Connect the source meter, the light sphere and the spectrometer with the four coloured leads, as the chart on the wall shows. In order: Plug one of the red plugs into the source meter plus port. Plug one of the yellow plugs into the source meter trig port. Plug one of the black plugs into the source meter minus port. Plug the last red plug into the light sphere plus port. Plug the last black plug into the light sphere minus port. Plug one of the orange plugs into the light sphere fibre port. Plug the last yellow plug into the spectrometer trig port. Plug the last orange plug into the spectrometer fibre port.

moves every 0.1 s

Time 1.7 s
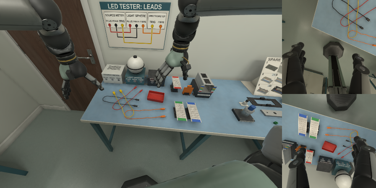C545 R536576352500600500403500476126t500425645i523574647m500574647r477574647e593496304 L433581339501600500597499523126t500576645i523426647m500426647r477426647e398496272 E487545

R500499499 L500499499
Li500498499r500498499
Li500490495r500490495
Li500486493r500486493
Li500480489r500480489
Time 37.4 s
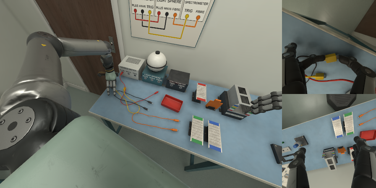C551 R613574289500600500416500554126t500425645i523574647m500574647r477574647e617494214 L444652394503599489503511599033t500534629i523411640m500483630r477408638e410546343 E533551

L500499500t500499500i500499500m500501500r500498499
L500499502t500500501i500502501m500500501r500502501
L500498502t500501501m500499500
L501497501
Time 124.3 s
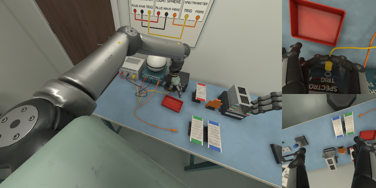C551 R613574289500600500416500554126t500425645i523574647m500574647r477574647e617494214 L550642372504600492407506537000t500511629i523422645m500495631r477422645e485542347 E533551

L499499501
L499499500
hold
hold
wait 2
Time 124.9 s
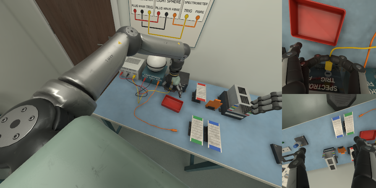C551 R613574289500600501416500554126t500425645i523574647m500574647r477574647e617494214 L551642373504600493407506537000t500511629i523422645m500495631r477422645e485543346 E533551

L500499503497500495500
L501500507494501491500
L500502509495501492500
L501503508497500495500
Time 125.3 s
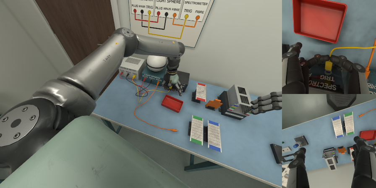C551 R613574289500600501416500554126t500425645i523574647m500574647r477574647e617494214 L552642375513598487409517538000t500511629i523422645m500495631r477422645e482545348 E533551

L501503505
L501501501
L501500500
L500500501
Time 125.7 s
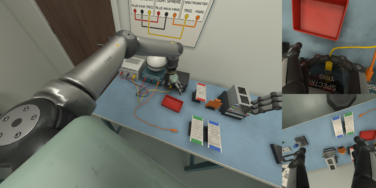C551 R613574289500600501416500554126t500425645i523574647m500574647r477574647e617494214 L552644377514598485409519537000t500511629i523422645m500495631r477422645e482546348 E533551

L500500502
L500500502
L501499502
L502498503
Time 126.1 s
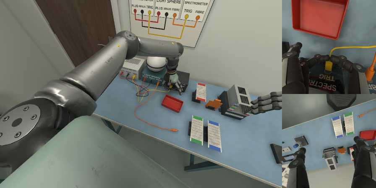C551 R613574289500600501416500554126t500425645i523574647m500574647r477574647e617494214 L553644378514598485409519537000t500511629i523422645m500495631r477422645e484547348 E533551

hold
L500498503
hold
hold
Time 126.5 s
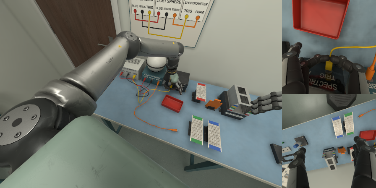C551 R613574289500600501416500554126t500425645i523574647m500574647r477574647e617494215 L553644378514598485409519537000t500511629i523422645m500495631r477422645e485547348 E533551

hold
L500498502501500499500
L501497503503500499500
L501497504503500499500
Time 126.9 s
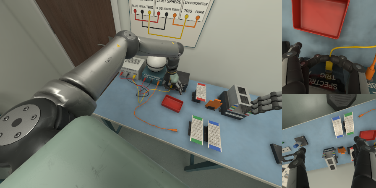C551 R613574289500600501416500554126t500425645i523574647m500574647r477574647e617494215 L553643378515598487409518538000t500511629i523422645m500495631r477422645e483546348 E533551

L501497505503500499500
L502497507
L503497509502500499500
L503497509502500498500
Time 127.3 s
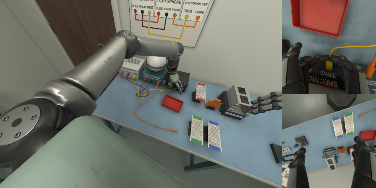C551 R613574289500600501416500554126t500425645i523574647m500574647r477574647e617494215 L554643380516598489409518538000t500511629i523422645m500495631r477422645e483546348 E533551

L502498507502500499500
L502498507
hold
hold
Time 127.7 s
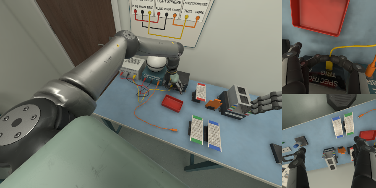C551 R613574289500600501416500554126t500425645i523574647m500574647r477574647e617495215 L554643380516598490409518538000t500511629i523422645m500495631r477422645e483546349 E533551

L500498504
L499498502t500496496i500494497m500507494r500494497
L499498501t500504500i500486492m500495498r500486492
L499497500t500509500i500477485m500486500r500483490
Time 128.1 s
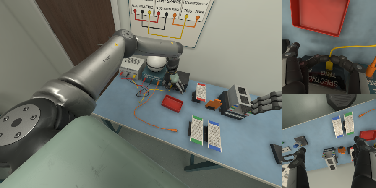C551 R613574289500600500416500554126t500425645i523574647m500574647r477574647e617494214 L554643379516598491409519538002t500513629i523413641m500493629r477413641e481546348 E533551

L498495497t500510500m500485500r500484490
L495493491500501500500t500510501i500488491r500487490
L491489481500505500500t500506500m500495500
L487487472501509500500t500502500
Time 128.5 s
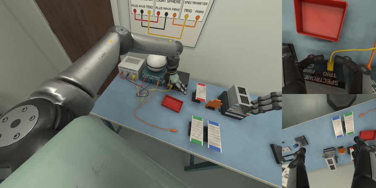C551 R613574289500600500416500554126t500425645i523574647m500574647r477574647e616494214 L551640373516598491412519543025t500522629i523398630m500480630r477401632e477543349 E533551

L485487465502515501500r500496496e484483503
L485489462502520501500t500499500
L488492457502524501500
L492495453502526501500
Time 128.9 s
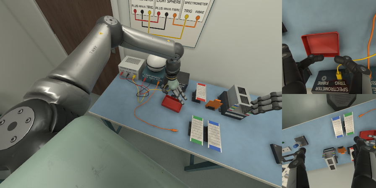C551 R613574289500600501416500554126t500425645i523574647m500574647r477574647e617494214 L547636359513599490426516565024t500522629i523398630m500480630r477400632e469537351 E533551

L495497452502527500500
L497499451502527500500
L497500450502527500500e513491495
L497499450502528500500
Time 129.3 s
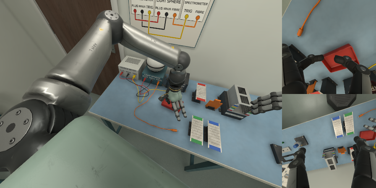C551 R613574289500600500416500554126t500425645i523574647m500574647r477574647e617494214 L545636335508599490464512592024t500522629i523398630m500480630r477400632e471533350 E533551

L497499450502527499500
L497500452502526498500
L498500457502524498500
L498500464502521499500
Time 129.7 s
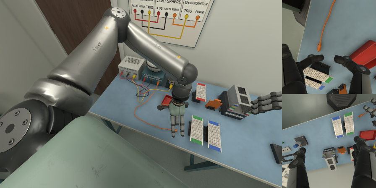C551 R613574289500600501416500554126t500425645i523574647m500574647r477574647e617494214 L545636317507599491498509600024t500522629i523398630m500480630r477400632e478530348 E533551

L498504473501517499500
L498509480500513499500
L498515488500509499500e511507497
L498519494500506499500
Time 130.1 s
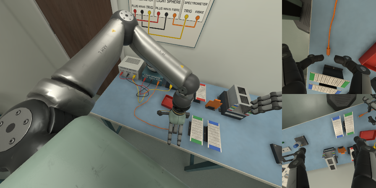C551 R613574289500600501416500554126t500425645i523574647m500574647r477574647e617495214 L544641307506599491520507598024t500522629i523398629m500480630r477400632e483532346 E533551

L499516498500503500500
L499511499500501500500
hold
hold
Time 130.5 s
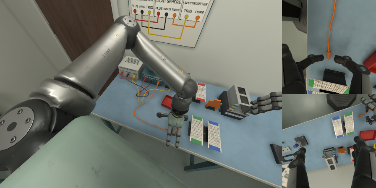C551 R613574289500600501416500554126t500425645i523574647m500574647r477574647e617495214 L544645307506599491521507597024t500522629i523398629m500480630r477400632e485535346 E533551

hold
hold
L498503499500499500500t500499500m500501500r500497497
L498507498500497500500t500498499m500503499
L497512497501496500500t500493497i500502502m500511495r500499499
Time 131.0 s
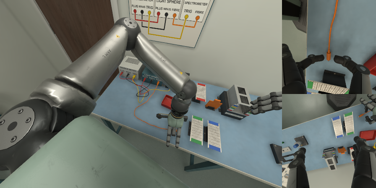C551 R613574289500600501416500554126t500425645i523574647m500574647r477574647e617495214 L544647307506599491519507598021t500521628i523398630m500482630r477401632e485536346 E533551

L497516497501496500500t500498500i500500499m500502500r500496497
L498516498500497500500t500495498i500501501m500507497r500498498
L498513499t500501502i500498498m500496503r500496496
L499508499
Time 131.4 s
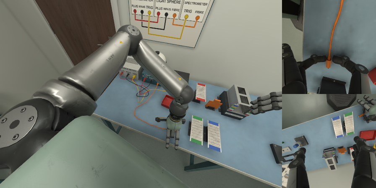C551 R613574289500600501416500554126t500425645i523574647m500574647r477574647e617495214 L543654306506599492515507599014t500517628i523400631m500486629r477399630e487541346 E533551

L499504499
L499502499
hold
Lt500502501
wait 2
L498498499t500497501i500498498m500503500
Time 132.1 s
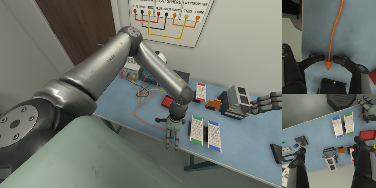C551 R613574289500600501416500554126t500425645i523574647m500574647r477574647e617495214 L544655306506599492515507599017t500518628i523399631m500483631r477397629e487542346 E533551

L498496499t500496501m500505500
L498497500m500505500
Lt500496500m500505500
Lt500496500m500505500
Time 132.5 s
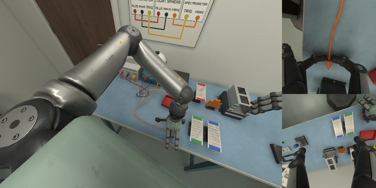C551 R613574289500600501416500554126t500425645i523574647m500574647r477574647e617495214 L543654306506599492515507599009t500514629i523400631m500488631r477397629e487542346 E533551

Lm500505500
L499499499t500496500m500505500
Lt500496500m500505500
Lt500500499m500501499
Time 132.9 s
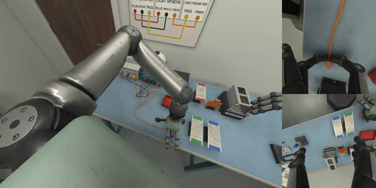C551 R613574289500600501416500554126t500425645i523574647m500574647r477574647e617495214 L543654306506599492515507599001t500511630i523400631m500492631r477397629e487542346 E533551

Lt500498498i500498498m500505497r500502502
Lt500497497i500501501m500507496r500504504
Lt500496498i500503502r500506505
L499498500i500503502r500506505
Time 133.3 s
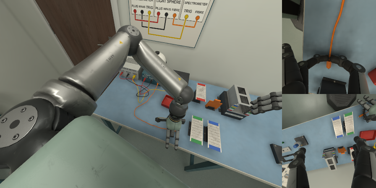C551 R613574289500600501416500554126t500425645i523574647m500574647r477574647e617495214 L543654306506599492515507599000t500511629i523401633m500493631r477400632e487542346 E533551

L499494500i500502502r500505504
L499488501500498500500t500495498i500505504m500507496r500506504
L500480503501494501500t500495497i500506505m500508495r500506504e497486500
L501475506501489502500i500504503m500509495r500505504e497482499
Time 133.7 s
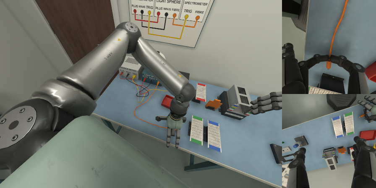C551 R613574289500600501416500554126t500425645i523574647m500574647r477574647e617495214 L543650306506599492513507599000t500511629i523405636m500493631r477407636e486538346 E533551

L503473509500484502500t500494496m500510494r500506504e496485499
L505473514500479502500e494487500
L507479520500476503500t500493496m500511493r500501501e496491500
L509485525499474503500i500499499m500512493r500502501e499496499
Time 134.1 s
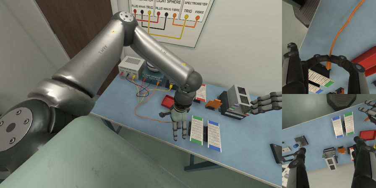C551 R613574289500600501416500554126t500425645i523574647m500574647r477574647e617495214 L546638313504600494481507598000t500510629i523410640m500493631r477413641e484532346 E533551

L511492530499473503500i500499500m500513492r500503501
L512496533499472503500r500501501
L512499534499472503500t500492495i500499499r500503502
L512499535498473503500i500501501r500504502
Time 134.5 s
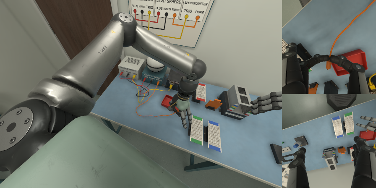C551 R613574289500600501416500554126t500425645i523574647m500574647r477574647e617494214 L551636325502600493446507584000t500510629i523411640m500494631r477413641e483534346 E533551

L511500534498474502500i500504502r500498499
L512499533499474501500
L510499529499478502500
L509499526498481501500i500503502
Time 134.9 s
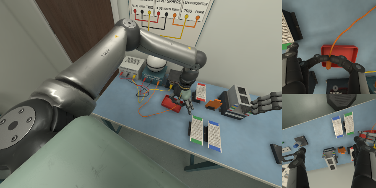C551 R613574289500600501416500554126t500425645i523574647m500574647r477574647e617494214 L557636342502600490416507553000t500510629i523415642m500494631r477414642e486537346 E533551

L510500527499486500500i500504502
L511503530500490500500e516505493
L511509532500494500500e523509489
L511514531i500502501r500499499e525514488
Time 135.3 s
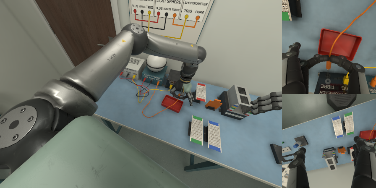C551 R613574289500600501416500554126t500425645i523574647m500574647r477574647e617494214 L562638355503599489408507538000t500510629i523419644m500494631r477412641e492541343 E533551

L510514527
L508511523
L505505516
L502501509
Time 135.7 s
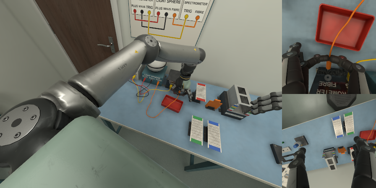C551 R613574289500600500416500554126t500425645i523574647m500574647r477574647e616494214 L566643365503599488408507538000t500510629i523420645m500494631r477415643e501546338 E533551

L500499504
hold
L498500500
hold
hold
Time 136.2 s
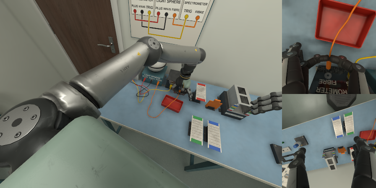C551 R613574289500600501416500554126t500425645i523574647m500574647r477574647e617494214 L566643367503599489408507538000t500510629i523420645m500494631r477416643e503547337 E533551

hold
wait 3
L497498499
hold
hold
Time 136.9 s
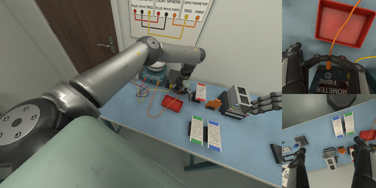C551 R613574289500600501416500554126t500425645i523574647m500574647r477574647e617494214 L566643367503599489408507538000t500510629i523420645m500494631r477416643e502547337 E533551

hold
L499498503502500499500
L500497507504499498500
L500499508504499498500
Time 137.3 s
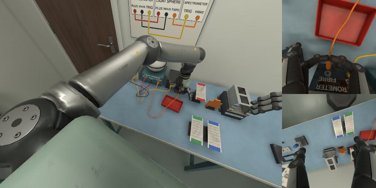C551 R613574289500600501416500554126t500425645i523574647m500574647r477574647e617494214 L566643368504600491408507538000t500510629i523420645m500494631r477416643e501546338 E533551

L501501507503500499500
L501502505
L500501502
L499500501
